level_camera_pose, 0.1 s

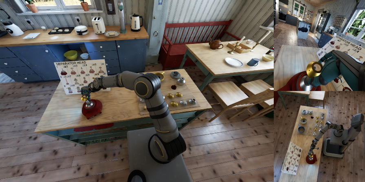R -371 545 373, -36 90 -26, -79 -14 60, 36, tips 13 5 105, 13 71 106, 5 37 59. Base. Head -8 52. Camera 725, 0 79 62, 100 0 0
R407636343464590474421486560036t500500500i500500500m500500500 B500500500 E500500

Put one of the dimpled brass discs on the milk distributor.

R403641344463590476423485562033t500502500i500498500
